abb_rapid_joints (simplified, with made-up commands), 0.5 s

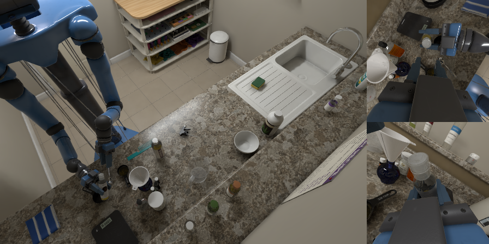R joints -2 -2 102 47 -24 -84, 633 -131 144, 94 33 -11, 33 -73 60, 41. L joints -25 18 118 13 -95 -42, 546 -54 212, 48 -46 -74, -87 -38 -33, 37. Torso joints 761. Base. Camera 1103 79 1215, -43 28 -86, 61 79 -4
T_ROB_R: MoveAbsJ [-1.9,-1.9,102.4,47.1,-24.2,-83.7], v10, fine, tool0;
T_ROB_R: g_MoveTo 40.5;
T_ROB_L: MoveAbsJ [-24.9,17.9,117.9,12.5,-95.3,-42.2], v10, fine, tool0;
T_ROB_L: g_MoveTo 36.6;
Set_torso [760.9];
Set_base [0.0,0.0,0.0];

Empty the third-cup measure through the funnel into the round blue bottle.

T_ROB_R: MoveAbsJ [-1.9,-1.9,102.4,47.0,-24.1,-83.6], v10, fine, tool0;
T_ROB_R: g_MoveTo 35.1;
T_ROB_L: MoveAbsJ [-13.5,1.1,116.1,27.0,-77.5,-39.8], v300, fine, tool0;
T_ROB_L: g_MoveTo 89.6;
